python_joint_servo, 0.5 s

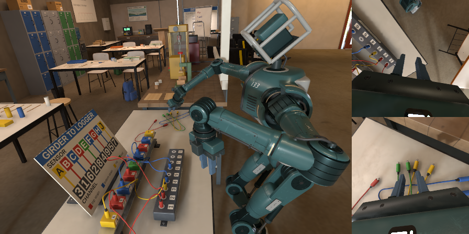R joints 98 54 -123 87 54 -62 -83, 574 -450 62, 41 -46 -79, -74 -68 2, 29. L joints 138 89 -122 116 -76 106 -110, 323 405 225, -7 -6 -100, -64 77 0, 29. Torso joints 368. Base. Camera 333 968 672, 14 -90 -42, -99 -12 -6
right.servo_j([1.706, 0.940, -2.155, 1.511, 0.938, -1.087, -1.441])
right.gripper.move(0.029)
left.servo_j([2.413, 1.547, -2.121, 2.028, -1.329, 1.858, -1.925])
left.gripper.move(0.029)
torso.move(0.368)
base.move(0.000, 0.000, 0.000)

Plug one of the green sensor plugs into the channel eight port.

right.servo_j([1.656, 0.852, -2.131, 1.371, 0.987, -1.085, -1.436])
